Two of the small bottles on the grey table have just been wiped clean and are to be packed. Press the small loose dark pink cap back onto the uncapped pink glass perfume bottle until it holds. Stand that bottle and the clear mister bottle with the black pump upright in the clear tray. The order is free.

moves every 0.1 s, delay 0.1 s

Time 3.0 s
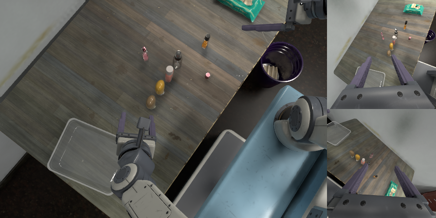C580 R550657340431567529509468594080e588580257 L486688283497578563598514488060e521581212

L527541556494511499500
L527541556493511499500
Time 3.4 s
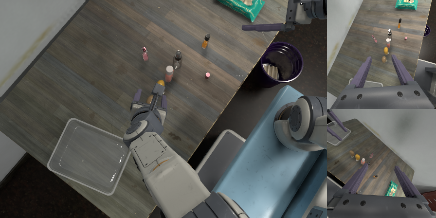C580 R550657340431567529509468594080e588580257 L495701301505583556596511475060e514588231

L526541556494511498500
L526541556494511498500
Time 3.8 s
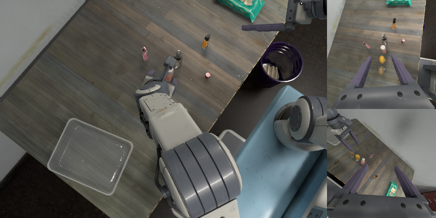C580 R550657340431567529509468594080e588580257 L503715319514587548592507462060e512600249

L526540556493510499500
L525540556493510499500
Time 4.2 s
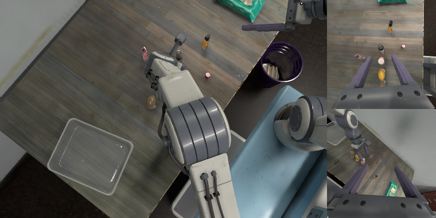C580 R550657340431567529509468594080e588580257 L511726335519590540588502453060e513612261

L514522530497506499500
L507512517
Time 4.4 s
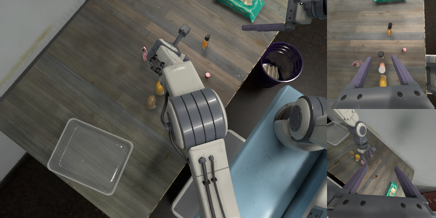C580 R550657340431567529509468594080e588580257 L514733343522591536585500448060e515624269

hold
hold
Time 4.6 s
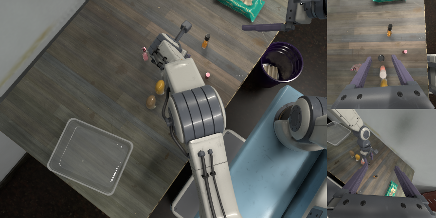C580 R550657340431567529509468594080e588580257 L515734344522591535585500447060e515626270

hold
L500502500
L499511500
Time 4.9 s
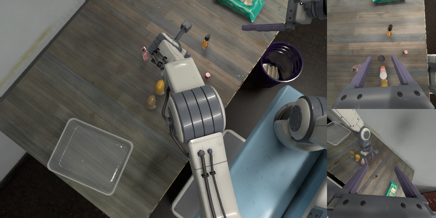C580 R550657340431567529509468594080e588580257 L515734345523591535585500447060e515626270

L499522500
L499533500
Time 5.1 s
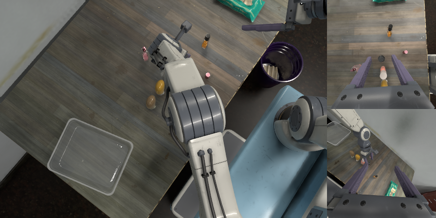C580 R550657340431567529509468594080e588580257 L515735345523591535585500447060e515628271

L499540500
L498542500
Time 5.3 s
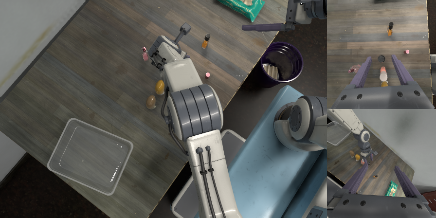C580 R550657340431567529509468594080e588580257 L515741345523591535585499447060e514633273

L498540500500500501500
L499533499
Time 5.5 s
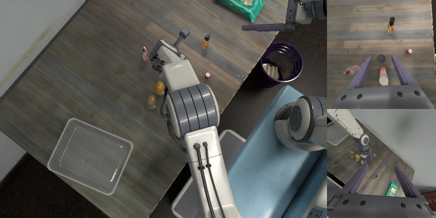C580 R550657340431567529509468594080e588580257 L515748345523591535585499447060e514638274

L500525500
L500515500
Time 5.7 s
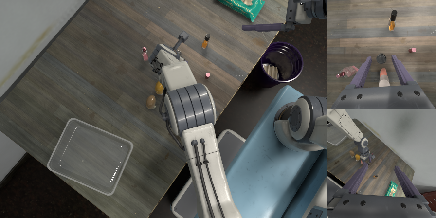C580 R550657340431567529509468594080e588580257 L514752345522591535585500447060e514640275

hold
hold
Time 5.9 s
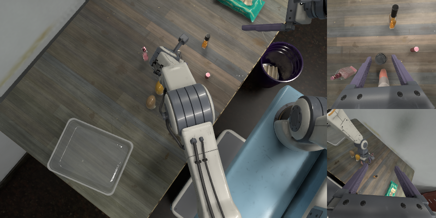C580 R550657340431567529509468594080e588580257 L514756345522591535585500447060e514643276

L500500499500500500460
L500500499500500500460
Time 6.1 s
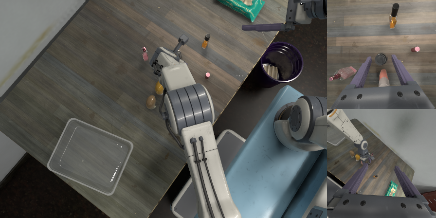C580 R550657340431567529509468594080e588580257 L514756345522591535585500447060e513643276

L500500500500500500460
L500500500500500500490
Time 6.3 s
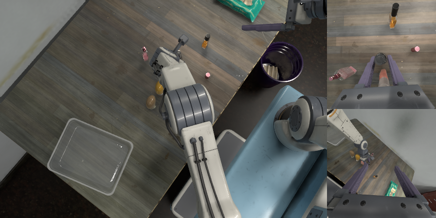C580 R550657340431567529509468594080e588580257 L514756345522591535585500447033e513643276

L500500500500500500490
L500500500500500500490
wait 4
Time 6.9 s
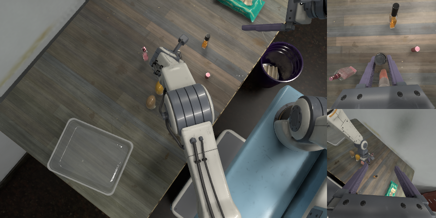C580 R550657340431567529509468594080e588580257 L514756345522591535585500447033e513643276

L500484500500497500500
L500468500500495500500
L499447500501491500500
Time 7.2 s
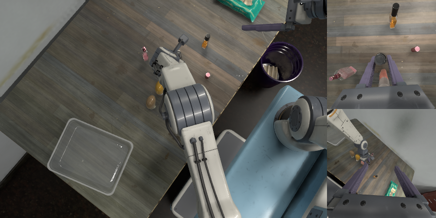C580 R550658340431567529509468594080e588580257 L514754345522591535585500448033e514640275

L498437498500489500500
L492431494500487500500
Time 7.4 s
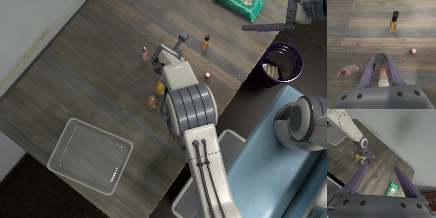C580 R550657340431567529509468594080e588580257 L514748345520591537587500451033e514636274

L486432487500486500500
L474442475500484500500
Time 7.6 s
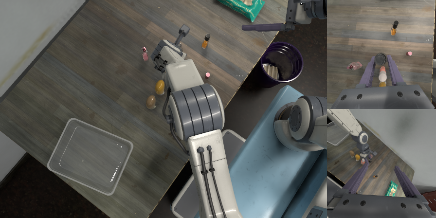C580 R550657340431567529509468594080e588580258 L513734344517591539591501459033e516622268

L464456464499483500500
L454474456499484499500
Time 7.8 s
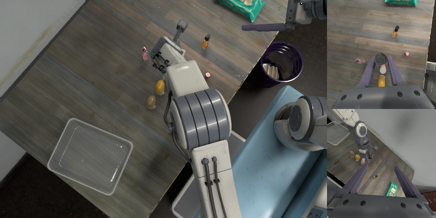C580 R550657340431567529509468594080e588580258 L509725340513591540594501467033e515614263

L450490451499485500500
L448502449500487500500
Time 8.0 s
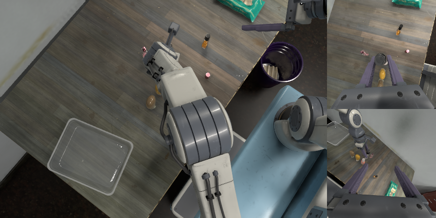C580 R550657340431567529509468594080e588580258 L501720333510591541597500476033e512609258

L447508448500487500500
L447511447500488500500
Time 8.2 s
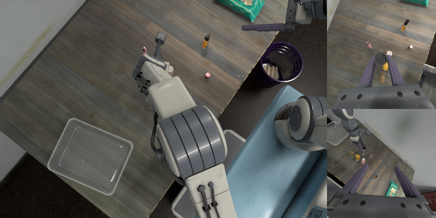C580 R550657340431567529509468594080e588580258 L493721325507591542599500483033e507607254

L447512447499488500500
L447512447499488500500
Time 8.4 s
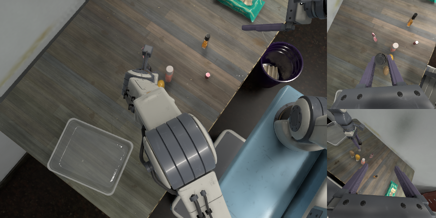C580 R550657340431567529509468594080e588580258 L484723316504591542600500490033e503606250

L447512448499488500500
L447512447500488500500
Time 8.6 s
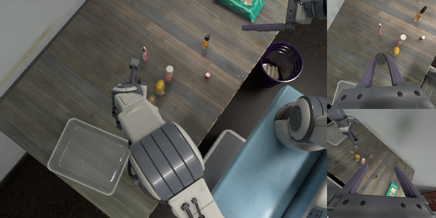C580 R550657340431567529509468594080e588580257 L476725308502591542600500497033e498606247

L448512447500488501500
L448512447500487501500
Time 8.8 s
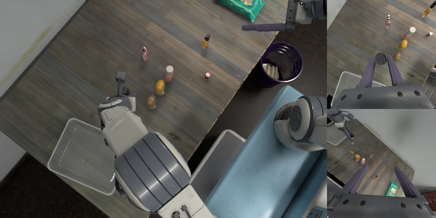C580 R550657340431567529509468594080e588580257 L467726299499591542600499504033e492606243

L448512448499487501500
L448513448499488500500
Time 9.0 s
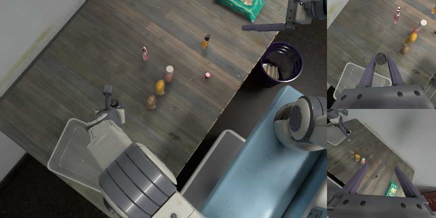C580 R550657340431567529509468594080e588580257 L461728293496591542600500509033e490607241

L448513448499488500500
L448515448500488500500
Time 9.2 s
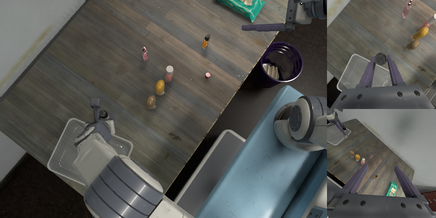C580 R550657340431567529509468594080e588580257 L452730285493591541599500516033e485608236

L449520449500488500500
L452529453500487500500
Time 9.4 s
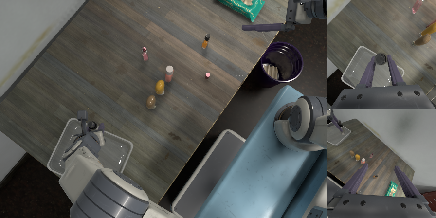C580 R550657340431567529509468594080e588580257 L442733274490591541597500524033e477611229

L458539458500486500500
L469543469500486501500
